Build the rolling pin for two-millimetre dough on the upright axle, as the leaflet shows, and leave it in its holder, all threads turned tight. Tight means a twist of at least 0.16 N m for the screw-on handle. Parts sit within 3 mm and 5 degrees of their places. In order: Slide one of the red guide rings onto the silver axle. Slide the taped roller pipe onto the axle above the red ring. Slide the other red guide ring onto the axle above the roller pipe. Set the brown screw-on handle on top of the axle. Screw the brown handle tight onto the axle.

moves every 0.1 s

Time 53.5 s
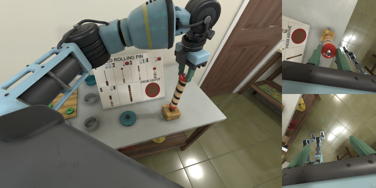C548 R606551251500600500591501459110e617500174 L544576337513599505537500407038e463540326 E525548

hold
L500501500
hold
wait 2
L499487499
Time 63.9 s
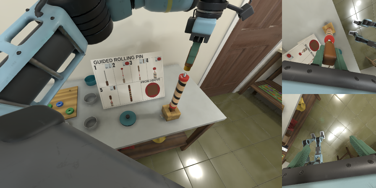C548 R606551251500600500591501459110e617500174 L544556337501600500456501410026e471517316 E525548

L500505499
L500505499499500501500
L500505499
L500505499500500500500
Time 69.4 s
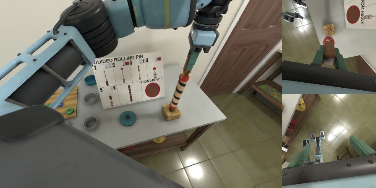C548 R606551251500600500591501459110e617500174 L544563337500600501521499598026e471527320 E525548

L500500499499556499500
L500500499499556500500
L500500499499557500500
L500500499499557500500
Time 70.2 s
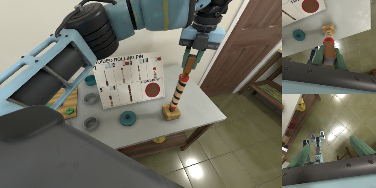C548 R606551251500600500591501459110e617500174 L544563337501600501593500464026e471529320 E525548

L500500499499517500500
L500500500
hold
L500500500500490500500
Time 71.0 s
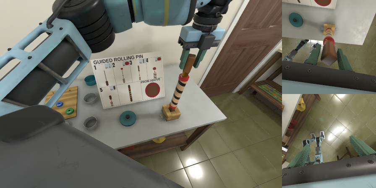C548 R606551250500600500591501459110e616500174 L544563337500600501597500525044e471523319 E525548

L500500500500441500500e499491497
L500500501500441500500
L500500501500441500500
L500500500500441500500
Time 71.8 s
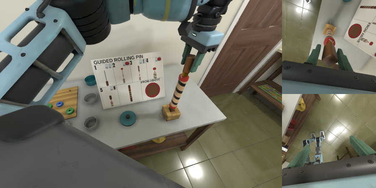C548 R606551251500600500591501459110e617500174 L544563337500600500454500589044e470517317 E525548

L500500500501441500500
L500499500500441500500
L500500500500440500500
L500500500500441500500
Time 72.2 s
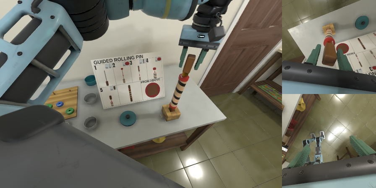C548 R606551251500600500591501459110e617500174 L544563337500600500402500519044e470515316 E525548

L500500500500441500500e501490494
L500500500500441500500
L499499500500441501500
L500499500500444500500
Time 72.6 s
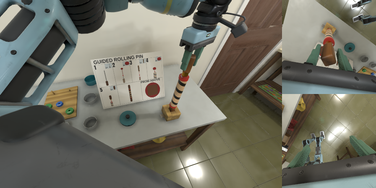C548 R606551251500600500591501459110e616500174 L544563337500600500423500436044e471511313 E525548

L500500500500450500500
L500500500500465500472
L500500500500484500500
hold
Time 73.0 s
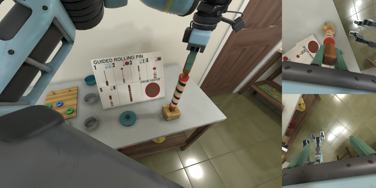C548 R606551251500600500591501459110e616500174 L544563337501600500457500410026e471509312 E525548

hold
hold
hold
L500500500500510500500
L500501500500528500500
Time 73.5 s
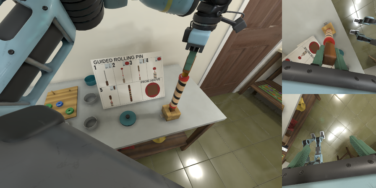C548 R606551251500600500591501459110e616500174 L544563337501600500446501416026e471509312 E525548

L500501500500543500500
L500501500500553500500
L500501500500558500500
L500501500500560500500
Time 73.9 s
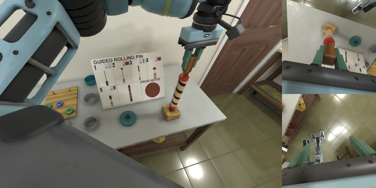C548 R606551251500600500591501459110e616500174 L544563337501600500405501470026e470512314 E525548

L500501500500559500500
L500501500500559500500
L500501500500559500500
L500501500500559500500
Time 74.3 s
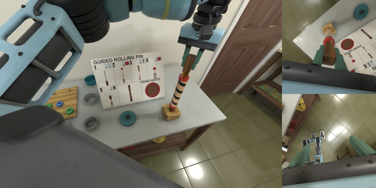C548 R606551251500600500591501459110e616500174 L544563337500600501424500565026e470516316 E525548

L501501500500560500500
L501501500499559500500e501506502
L500501500499559500500
L500501499500560500500
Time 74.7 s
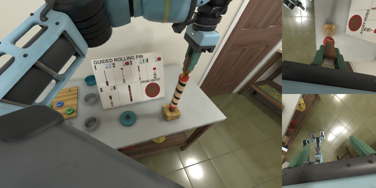C548 R606551251500600500591501459110e616500174 L544563337500600501503499600026e470519318 E525548

L500501499499560500500
L500501499499559500500
L500501499499559500500
L500501500499560500500e501503501
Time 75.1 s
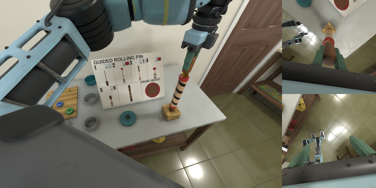C548 R606551251500600500591501459110e617500174 L544563337500600501580499560026e470522319 E525548

L501501500499560500500
L501501499499559500500
L500501499499556500500
L500501499499550500500
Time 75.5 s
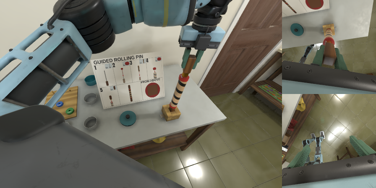C548 R606551251500600500591501459110e616500174 L544563337501600501598500478026e470524319 E525548

L500501499499536500518
L500501499499517500500
hold
hold
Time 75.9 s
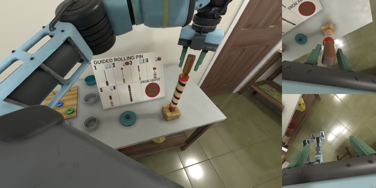C548 R606551251500600500591501459110e616500174 L544564337501600500590499456044e470525320 E525548

hold
hold
L500499500500481500500
L500499500500462500500
L500500500500450501500
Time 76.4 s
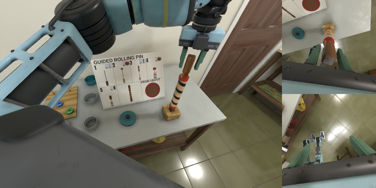C548 R606551251500600500591501459110e617500174 L544563337501600500599499483044e470525320 E525548

L500501500500444501500
L500500500500441500500e500492498
L500500500501441500500
L500499500501441500500
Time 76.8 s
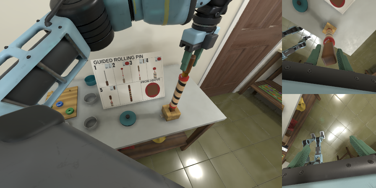C548 R606551251500600500591501459110e616500174 L544563337500600500577500564044e470522319 E525548

L500500500500441500500
L500500500500440500500
L500500500500441500500
L500500500500441500500e499492497
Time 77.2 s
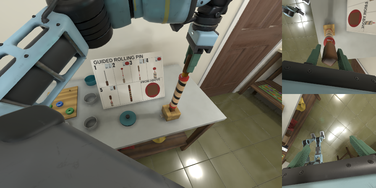C548 R606551251500600500591501459110e616500174 L544563337500600500508500600044e470520318 E525548

L500500500501441500500
L500499500501441500500
L500501500500441500500
L500500500500441500500
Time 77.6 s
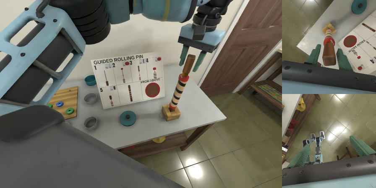C548 R606551251500600500591500459110e617500174 L544564337500600500420500560044e470517317 E525548

L500500500500440500500
L500500500500441500500e501489494
L500500500500441500500
L500499500500440500500
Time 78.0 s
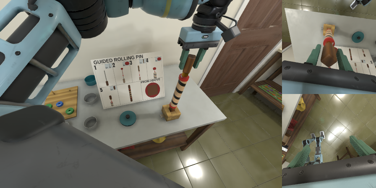C548 R606551251500600500591501459110e616500174 L544563337500600500403500475044e470513314 E525548

L500499500500442500500
L500500500500447500500
L500500500500456500472
L500500500500475500500
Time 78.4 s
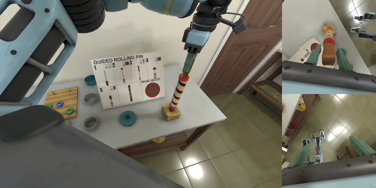C548 R606551251500600500591501459110e616500174 L544563337501600500450500414044e471510313 E525548

L500500500500491500500
hold
hold
hold
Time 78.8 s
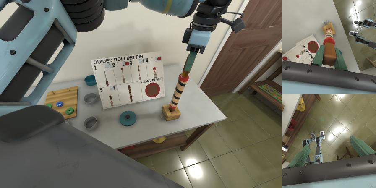C548 R606551251500600500591501459110e616500174 L544563337501600500457500410026e471510312 E525548

L500500500500504500500
L500500500500519500500
L500500500500536500500
L500500500500549500500
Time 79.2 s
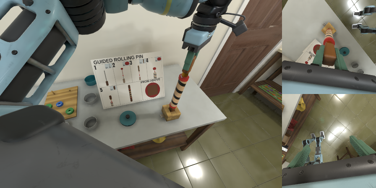C548 R606551251500600500591501459110e616500174 L544563337501600500426500432026e471511313 E525548

L500500500500556500500
L500500500500559500500
L500500500500559500500
L500500500500559500500e498506503
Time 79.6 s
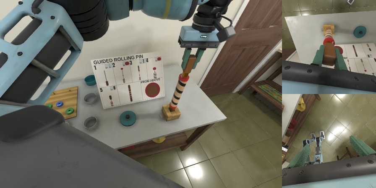C548 R606551251500600500591501459110e616500174 L544563337500600500401500514026e470515316 E525548

L500500500500559500500
L500500500500560500500
L500500500500560500500
L500500500500559500500
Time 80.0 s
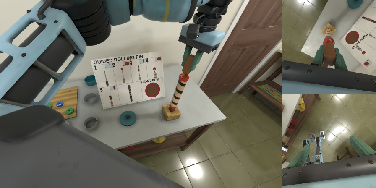C548 R606551251500600500591501459110e616500174 L544563337500600501450500586026e470518317 E525548

L500500499499559500500
L500500499499559500500e501505502
L501500499499560500500
L501500499499559500500
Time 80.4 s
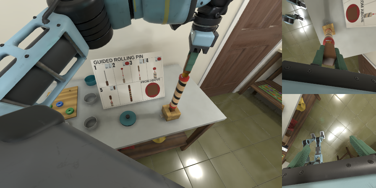C548 R606551251500600500591501459110e617500174 L544563337500600501536499593026e470521318 E525548

L500500499499559500500
L500500499499559500500
L500500499499559500500e500503501
L500500499499560500500
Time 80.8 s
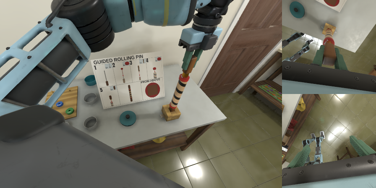C548 R606551251500600500591501459110e616500174 L544563337500600501595499530026e470523319 E525548

L500500500499559500500
L500500500499553500500
L500500500499544500518
L500500499499526500500
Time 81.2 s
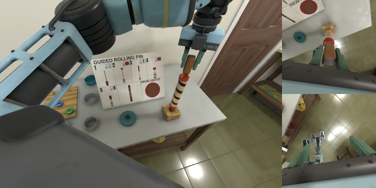C548 R606551251500600500591501459110e616500174 L544563337501600501591500459039e470525320 E525548

hold
hold
L500500500500497500500
L500500500500482500500
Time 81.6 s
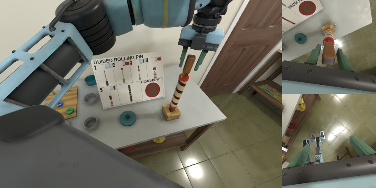C548 R606551251500600500591501459110e616500174 L544563337501600500592499461044e471525320 E525548

L500500500500464500500
L500500500500451501500
L500500500500444500500e499493498
L500500500500441500500
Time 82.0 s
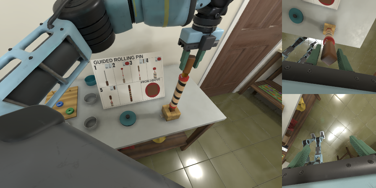C548 R606551251500600500591501459110e616500174 L544564337500600500597500524044e471524319 E525548

L499500501500440500500
L500501500500440500500
L500500500500441500500
L500500500500442500500
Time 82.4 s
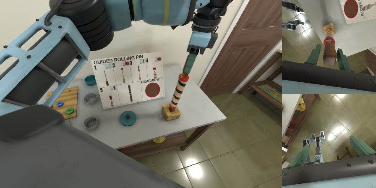C548 R606551251500600500591501459110e617500174 L544564337500600500531500595044e470522319 E525548

L500500500500441500500e498492497
L500499500500440500500
L500499500500440500500
L500500500500441500500
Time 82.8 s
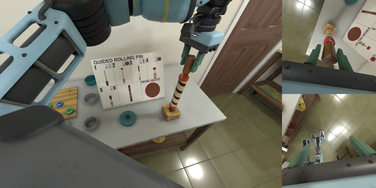C548 R606551251500600500591501459110e616500174 L544564337501600500444500583044e470519318 E525548

L500500500500441501500
L500500500500441501500
L500500500501441500500e500489495
L500500500501441500500
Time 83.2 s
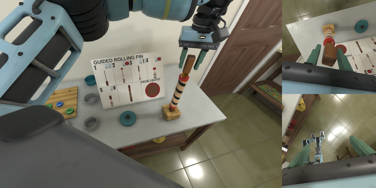C548 R606551251500600500591501459110e616500174 L544564337500600500400500509044e470515316 E525548

L500499500500441500500
L500500500500440500500
L500500500500442500500
L500500500500448500500
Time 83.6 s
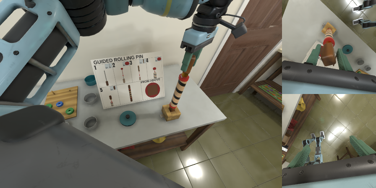C548 R606551251500600500591501459110e616500174 L544564337500600500430500428044e471512314 E525548

L500500500500456500472
L500500500500474500500
L500500500500491500500
hold
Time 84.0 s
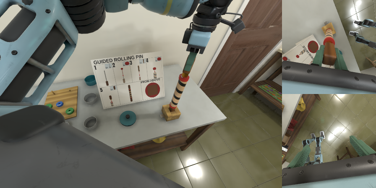C548 R606551251500600500591501459110e616500174 L544564337500600500457500410026e471511313 E525548

hold
hold
L500500500500519500500
L500500500500538500500
L500500500500550500500e499506504
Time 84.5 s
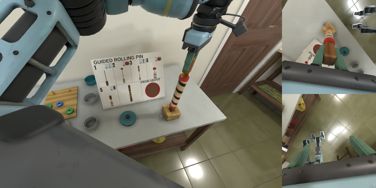C548 R606551251500600500591501459110e616500174 L544564337500600500426501432026e471512314 E525548

L500500500500556500500
L500500500500558500500
L500500500500559500500
L500500500500560500500
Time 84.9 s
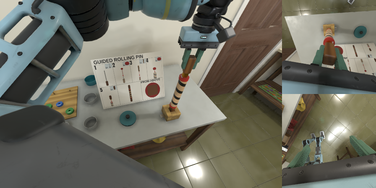C548 R606551251500600500591501459110e616500174 L544564337500600501401500514026e470515316 E525548

L500500500499560500500e499505502
L500500500499559500500
L500500499500559500500
L500500499500559500500
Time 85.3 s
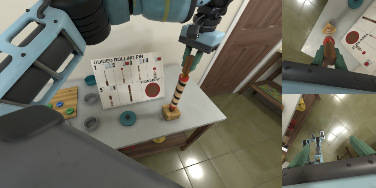C548 R606551251500600500591501459110e616500174 L544564337500600501450500586026e470518317 E525548

L500500499499559500500
L500500500499559500500
L500500500499560500500
L500500499499559500500
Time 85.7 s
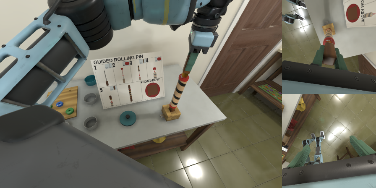C548 R606551251500600500591501459110e616500174 L544564337500600500536499593026e470521318 E525548

L500500499500559500500
L500500499499559500500e500504501
L500500500499560500500
L500500499499560500500
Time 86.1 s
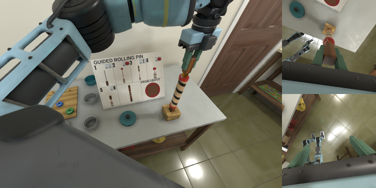C548 R606551251500600500591501459110e617500174 L544564337500600501595499530026e470524319 E525548

L500500499499558500500
L500500499499553500500
L500500499499544500518
L500500499499526500500
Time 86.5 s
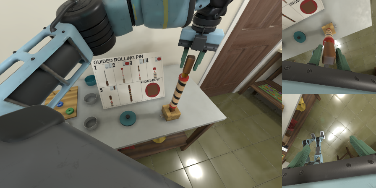C548 R606551251500600500591501459110e617500174 L544564337501600500591500459043e471526320 E525548

L500500500500509500500
hold
L500500500500496500500
L500500500500475500500
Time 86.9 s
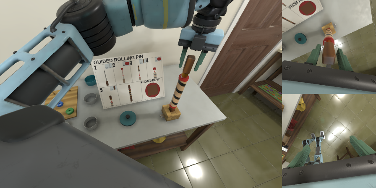C548 R606551251500600500591501459110e617500174 L544564337501600500593500463044e471526320 E525548

L500500500500453500500e500493498
L500500500500443500500
L500500500500440500500
L500500500500440500500
